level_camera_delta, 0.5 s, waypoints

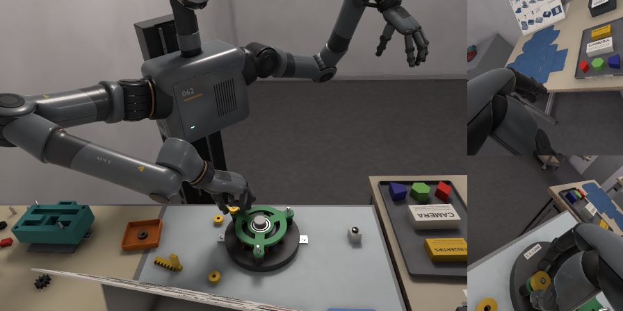R -68 585 588, 1 100 -1, 98 -1 20, 25, tips 15 24 124, 25 66 124, 6 66 124, -14 42 57. L 438 382 945, 0 100 0, -53 0 85, 96, tips 17 13 122, 29 -106 123, 6 -107 125, -18 -107 121. Base. Camera 663, -7 58 81, 99 12 0

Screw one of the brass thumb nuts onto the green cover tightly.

R501501500498392501511t501496500i500507500m500506500r500497509 L500500500 B500500500
